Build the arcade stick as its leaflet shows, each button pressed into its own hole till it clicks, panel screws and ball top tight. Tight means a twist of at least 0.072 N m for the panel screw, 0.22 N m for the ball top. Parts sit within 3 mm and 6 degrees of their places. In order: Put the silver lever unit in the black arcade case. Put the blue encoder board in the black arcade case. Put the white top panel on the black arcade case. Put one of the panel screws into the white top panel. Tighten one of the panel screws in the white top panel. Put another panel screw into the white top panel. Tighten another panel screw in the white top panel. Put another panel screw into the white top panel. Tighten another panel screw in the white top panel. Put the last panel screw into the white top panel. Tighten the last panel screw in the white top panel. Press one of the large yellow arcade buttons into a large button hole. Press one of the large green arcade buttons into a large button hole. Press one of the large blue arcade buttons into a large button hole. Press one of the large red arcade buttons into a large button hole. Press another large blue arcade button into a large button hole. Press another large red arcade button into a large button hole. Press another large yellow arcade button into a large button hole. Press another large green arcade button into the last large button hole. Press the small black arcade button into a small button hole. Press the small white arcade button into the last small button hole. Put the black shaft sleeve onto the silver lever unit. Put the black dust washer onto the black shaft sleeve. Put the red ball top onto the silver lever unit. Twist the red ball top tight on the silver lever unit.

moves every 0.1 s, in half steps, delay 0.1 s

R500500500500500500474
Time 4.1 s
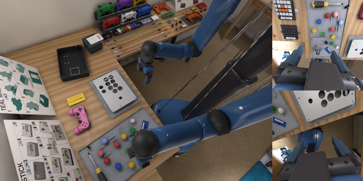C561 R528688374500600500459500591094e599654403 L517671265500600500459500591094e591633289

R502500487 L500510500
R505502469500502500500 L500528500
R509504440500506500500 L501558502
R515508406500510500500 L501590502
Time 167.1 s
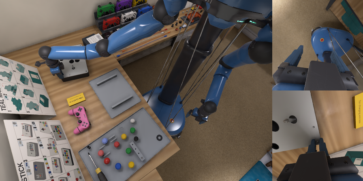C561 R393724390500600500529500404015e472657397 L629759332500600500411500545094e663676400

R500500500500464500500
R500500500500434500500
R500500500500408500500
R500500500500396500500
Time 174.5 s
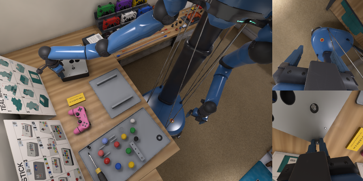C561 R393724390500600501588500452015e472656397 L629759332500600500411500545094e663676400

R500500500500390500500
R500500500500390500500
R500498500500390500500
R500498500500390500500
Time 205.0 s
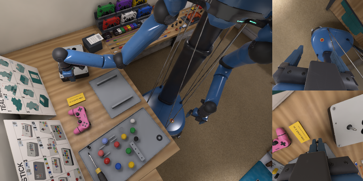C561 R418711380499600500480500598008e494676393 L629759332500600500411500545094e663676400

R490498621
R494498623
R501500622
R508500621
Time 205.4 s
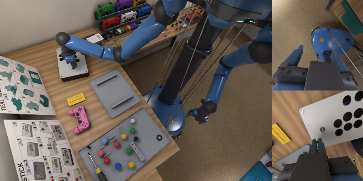C561 R416711408499600500480500598008e493676404 L629759332500600500411500545094e663676400

R517500622
R520498622
R517498622
R505500621
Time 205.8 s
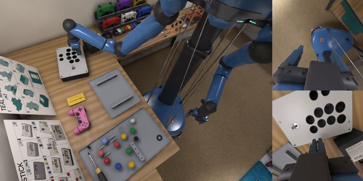C561 R419711435499600500480500598008e494676414 L629759332500600500411500545094e663676400

R483502616
R461504606500498500500
R459520582
R470538554
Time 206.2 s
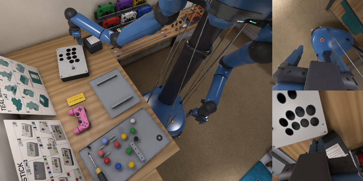C561 R415712459500600499479501598008e488669427 L629759332500600500411500545094e663676400

R482542525
R492536506
R499522498
hold
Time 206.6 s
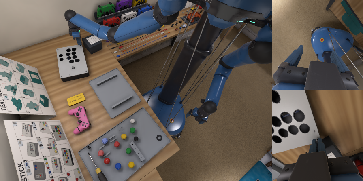C561 R412721465500600500479500598008e484664431 L629759332500600500411500545094e663676400

R499500498
hold
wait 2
R500504500
R500510500502500499500
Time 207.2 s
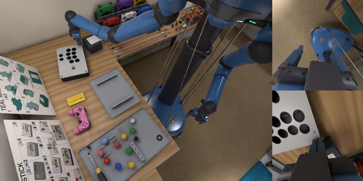C561 R411721465499600500479500598008e484664431 L629759332500600500411500545094e663676400

R500512500
R500510500
hold
hold
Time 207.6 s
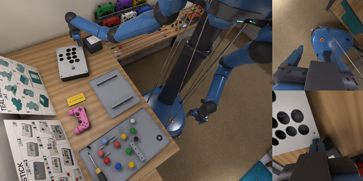C561 R411724465500600501479499598008e484664431 L629759332500600500411500545094e663676400

R500502500500544500500
R500502500500588500500
R500502500500602500500
R500502500500602500500
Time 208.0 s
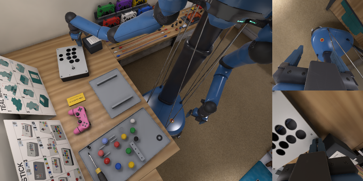C561 R411724465500600501521499598008e484664431 L629759332500600500411500545094e663676400

R500502500500602500500
R500502500500602500500
R500502500500604500500
R500502500500604500500
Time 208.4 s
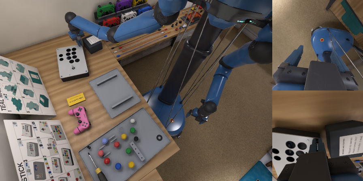C561 R411724465500600500584499554008e484663431 L629759332500600500411500545094e663676400

R500502500500602500500
R500502500500602500500
R500502500500602500500
R502502499501602502500
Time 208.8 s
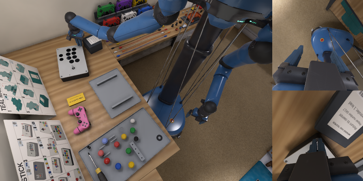C561 R411724465501600500598499479008e483663431 L629759332500600500411500545094e663676400

R502502499501604502500
R502502499500604500500
R500502500500602500500
R500502500500602500500
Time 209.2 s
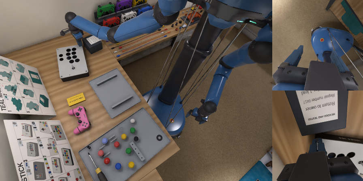C561 R411724465500600500554500416008e484663431 L629759332500600500411500545094e663676400

R500502500500602500500
R502502499500596500510
R502502499500564500507
R502502499500528500500
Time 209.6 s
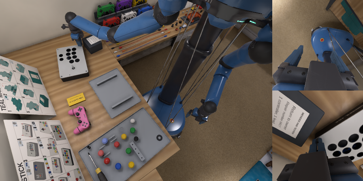C561 R411724465500600500484500401008e484663431 L629759332500600500411500545094e663676400

hold
hold
R497498500
hold
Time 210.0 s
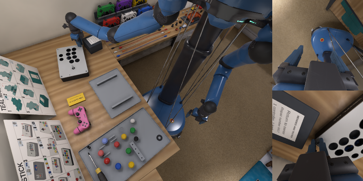C561 R412724464500600500478500403015e484664431 L629759332500600500411500545094e663676400

R500498500
hold
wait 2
R500500500500484500500
R500500500500464500500
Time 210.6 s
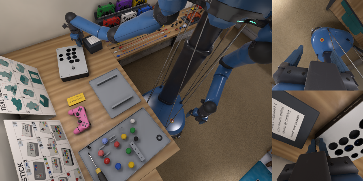C561 R411724464500600500478500402015e484664431 L629759332500600500411500545094e663676400

R500500500500434500500
R500500500500408500500
R500500500500396500500
R500500500499394498500
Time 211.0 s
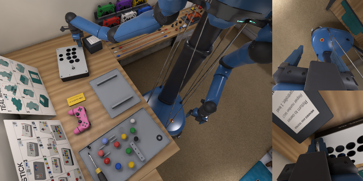C561 R411724464500600500525500403015e484664431 L629759332500600500411500545094e663676400

R500500500499394498500
R500498500500392500500
R500500500500392500500
R500500500500394500500
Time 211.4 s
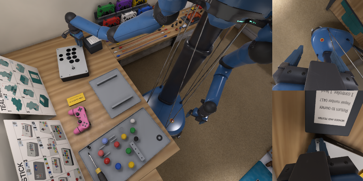C561 R411724464500600500588500452015e484663431 L629759332500600500411500545094e663676400

R500498500500394500500
R502500499500394500500
R500500500500394500500
R500498500499392498500
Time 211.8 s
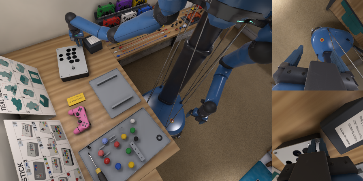C561 R411724464500600500595500531015e484664431 L629759332500600500411500545094e663676400

R501498502499392498500
R501500502500394500500
R500500500500394500500
R499498498500394500500
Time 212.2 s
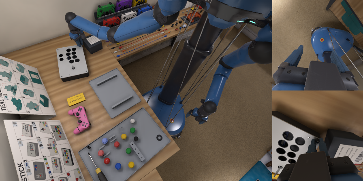C561 R412724465500600500542500591015e484663431 L629759332500600500411500545094e663676400

R500498500500394500500
R500500500500392500500
R500500500500392500500
R500500500500394500500
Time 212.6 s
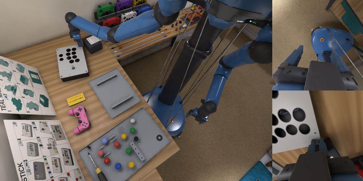C561 R411724464500600500463500593015e484664431 L629759332500600500411500545094e663676400

R500500500500394500500
R500500500500394500500
R500498500500394500500
R500498500500394500500
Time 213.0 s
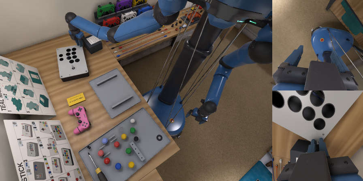C561 R411724464500600500407500537015e484663431 L629759332500600500411500545094e663676400

R500500500500392500500
R500500500500392500500
R500500500500394500500
R502500499500402500485
